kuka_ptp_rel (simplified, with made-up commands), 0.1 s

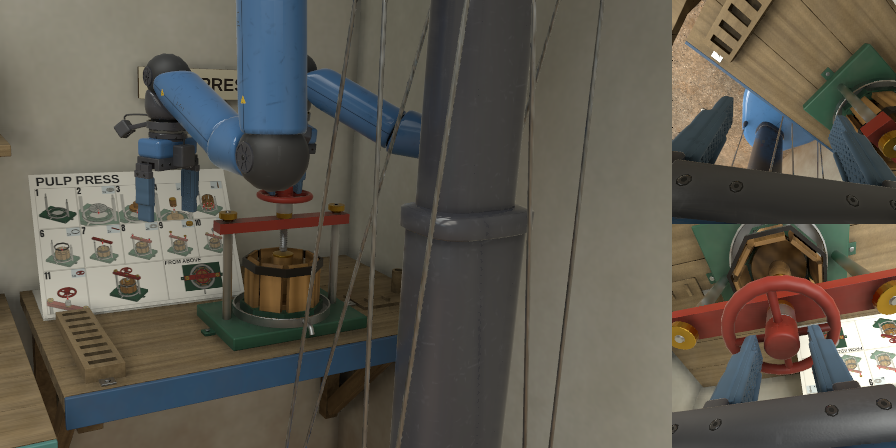R joints -39 2 114 -7 -107 39, 392 4 1020, 18 -1 -98, 4 100 0, 46. L joints 8 -12 125 0 -113 -160, 347 252 1003, 0 0 -100, 46 -89 0, 94. Torso joints 835. Base. Camera -804 650 1270, 82 -53 -23, -53 -85 5

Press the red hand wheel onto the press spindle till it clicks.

R: PTP_REL {A1 -0.02, A2 0.30, A3 0.45, A4 -0.03, A5 -0.78, A6 -0.09}
L: PTP_REL {A1 0.03, A2 0.06, A3 -0.09, A4 0.01, A5 0.01, A6 -0.02}
